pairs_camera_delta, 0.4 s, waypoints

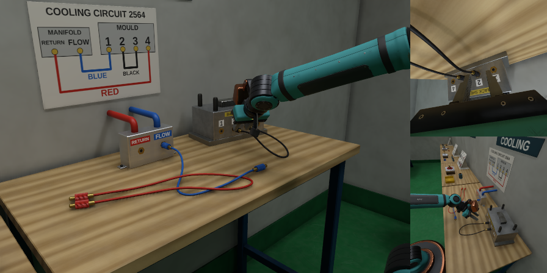R 126 -34 1145, -20 41 89, -96 9 -26, 34. Camera 383, -2 -96 -29

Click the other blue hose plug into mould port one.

position x=-8 y=+29 z=-105 rotation rx=+0.5 ry=+26.9 rz=+7.7
